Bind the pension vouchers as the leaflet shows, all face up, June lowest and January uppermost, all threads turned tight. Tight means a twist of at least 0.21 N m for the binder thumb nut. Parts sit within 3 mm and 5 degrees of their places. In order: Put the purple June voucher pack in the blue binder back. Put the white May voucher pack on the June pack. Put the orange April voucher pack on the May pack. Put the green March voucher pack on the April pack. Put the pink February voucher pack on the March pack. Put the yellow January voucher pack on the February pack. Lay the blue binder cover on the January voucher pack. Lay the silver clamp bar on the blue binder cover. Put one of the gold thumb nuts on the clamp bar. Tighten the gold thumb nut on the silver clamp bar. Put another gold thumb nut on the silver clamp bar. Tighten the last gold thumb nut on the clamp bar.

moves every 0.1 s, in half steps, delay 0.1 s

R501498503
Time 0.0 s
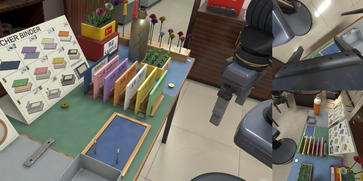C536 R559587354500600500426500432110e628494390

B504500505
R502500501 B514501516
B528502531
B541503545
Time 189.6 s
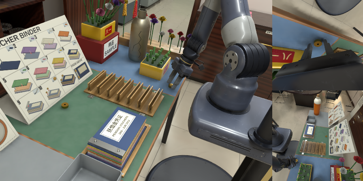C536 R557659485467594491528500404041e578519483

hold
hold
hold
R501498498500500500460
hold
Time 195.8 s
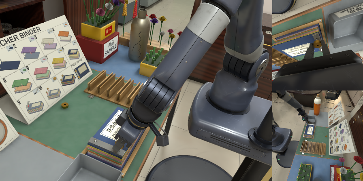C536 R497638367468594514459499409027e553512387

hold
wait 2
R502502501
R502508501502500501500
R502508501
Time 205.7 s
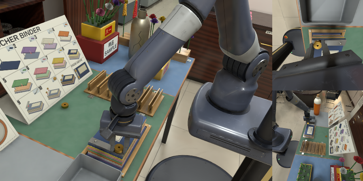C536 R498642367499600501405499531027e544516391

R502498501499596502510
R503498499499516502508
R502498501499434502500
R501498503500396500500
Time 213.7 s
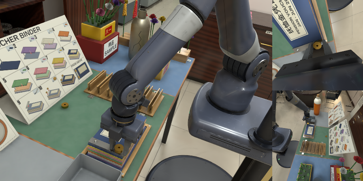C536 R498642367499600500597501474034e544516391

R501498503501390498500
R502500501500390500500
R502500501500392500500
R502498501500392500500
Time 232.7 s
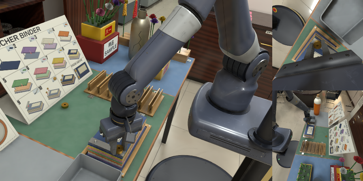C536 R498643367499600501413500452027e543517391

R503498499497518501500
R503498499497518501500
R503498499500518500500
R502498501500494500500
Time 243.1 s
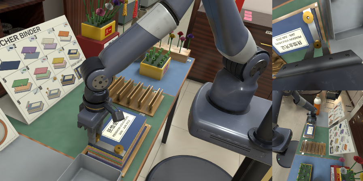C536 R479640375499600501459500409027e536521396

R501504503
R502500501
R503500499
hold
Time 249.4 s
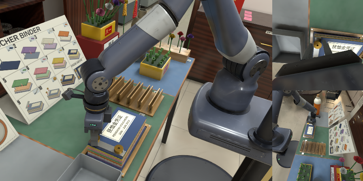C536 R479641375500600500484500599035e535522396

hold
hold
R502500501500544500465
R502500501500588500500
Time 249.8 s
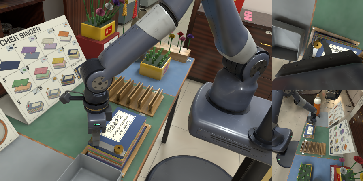C536 R479641375500600500485500599035e535522396

R502498501499600502500
R501498503499602502500
R499498502500602500500
R500498500500602500500
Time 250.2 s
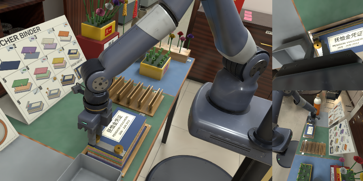C536 R479641375500600500558500582027e535522396

R500498500499602502500
R500498500499602502500
R500498500502602501500
R500498500502602501500
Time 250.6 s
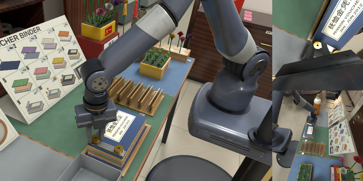C536 R480641375500600500598500518026e535522396

R500498500499604502500
R500498500499602502500
R500498500499602502500
R499498502501602503500
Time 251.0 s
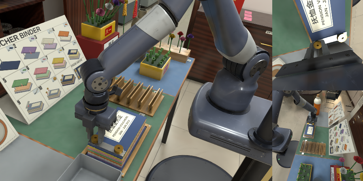C536 R480641375500600500582500443026e535522396

R499498502501602503500
R499498502501602503500
R497498501501602503500
R497498501501602503500
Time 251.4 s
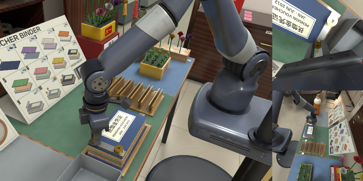C536 R480641375500600500518500402026e535522396

R499498502501602503500
R499498502501600503500
R499498502501602503500
R499498502501604503500
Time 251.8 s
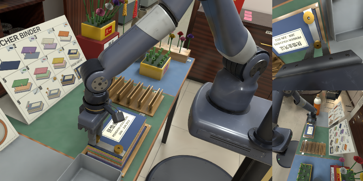C536 R480641375500600500444500417026e535522396

R499498502502602501500
R499498502502602501500
R499498502502602501500
R499498502501602503500
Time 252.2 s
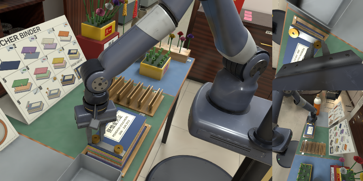C536 R479642375500600500402500481026e535522396

R499498502499602502500
R501498503499602502500
R501498503501602503500
R501498503502586501510
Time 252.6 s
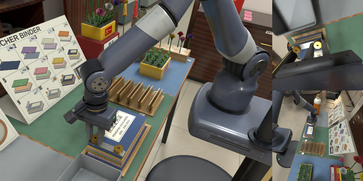C536 R479642375500600500417500556026e535522396

R501498503502512501508
R501498503499432502500
R502498501500398500500
R502498501500390500500
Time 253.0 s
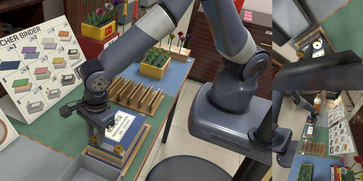C536 R479641375500600500412500548034e535522396

R502498501500390500500
R502498501500392500500
R502498501500392500500
R502500501500390500500
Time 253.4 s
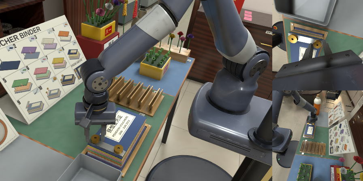C536 R479641375499600501406500467034e535522396

R502498501500390500500
R502498501501392498500
R502498501501392498500
R501500503500390500500
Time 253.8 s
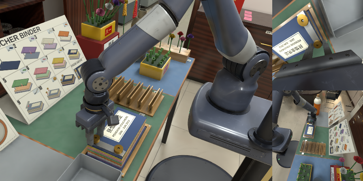C536 R479641375500600501461500408034e535522396

R501500503500390500500
R502498501500392500500
R502498501501392498500
R502498501501390498500
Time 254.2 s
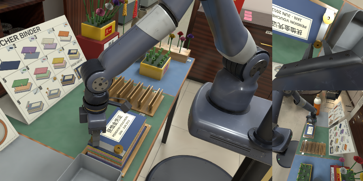C536 R479641375499600501542501409034e535522396

R502498501500390500500
R502498501500390500500
R502498501500392500500
R502500501501392498500
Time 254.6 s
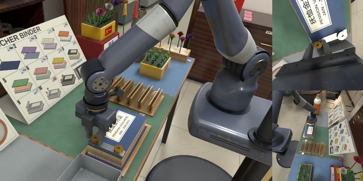C536 R479641375499600501596501470034e535522396

R501498503501390498500
R501498503498390499500
R502498501498392499500
R502498501500392500500
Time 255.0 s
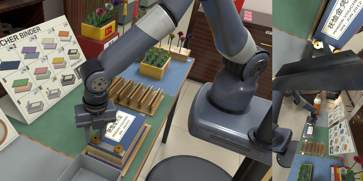C536 R479641375500600500586500552034e535522396

R502498501500392500500
R502498501500392500500
R502500501500390500500
R502500501500398500500
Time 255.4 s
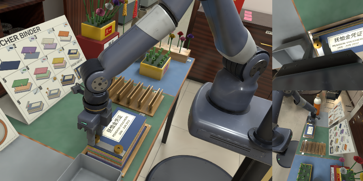C536 R479641375500600501520499598034e535522396

R501498503500438500500
R501498503500478500500
hold
hold
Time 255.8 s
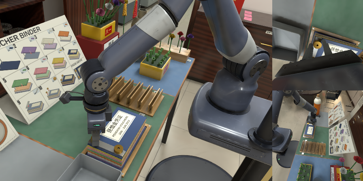C536 R479641375500600501481499598034e535522396

R502498501500546500466
R502498501499594502500
R502498501499608502500
R502498501500608500500
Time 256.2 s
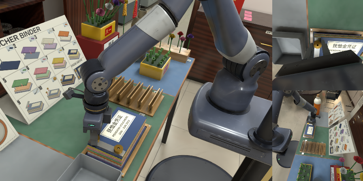C536 R479641375499600501526500596027e535522396

R502498501500610500500
R502498501499610502500
R500498500499608502500
R500498500499608502500
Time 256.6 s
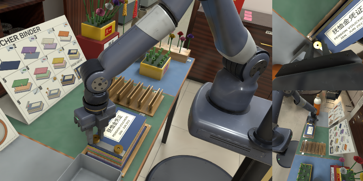C536 R479642375500600501589500545027e535522396

R500498500499608502500
R500498500499610502500
R500498500501610503500
R500498500501610503500
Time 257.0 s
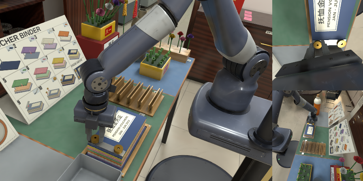C536 R479642375500600500593500464027e535522396

R500498500501608503500
R500498500499608502500
R500498500501610503500
R500498500501608503500
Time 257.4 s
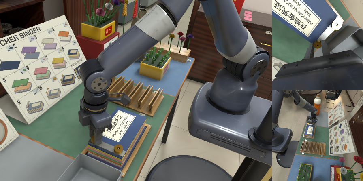C536 R479642375500600500536500407027e535522396

R500498500501608503500
R500498500501610503500
R500498500501610503500
R500498500499608502500
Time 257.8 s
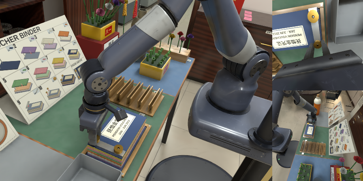C536 R479642375500600500455500411027e535522396

R500498500499608502500
R500498500499608502500
R500498500499610502500
R500498500501610503500
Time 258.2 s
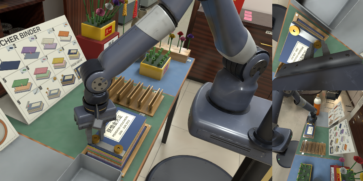C536 R479642375500600500404500472027e535522396

R502498501501610503500
R502498501499610502500
R502498501499610502500
R502498501501594503510
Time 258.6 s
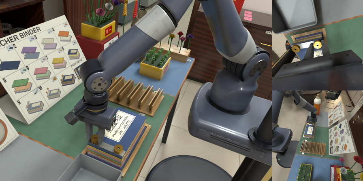C536 R479642375500600500415500553027e535522396

R502498501501516503508
R502498501500434500500
R501498503500398500500
R501500503500392500500
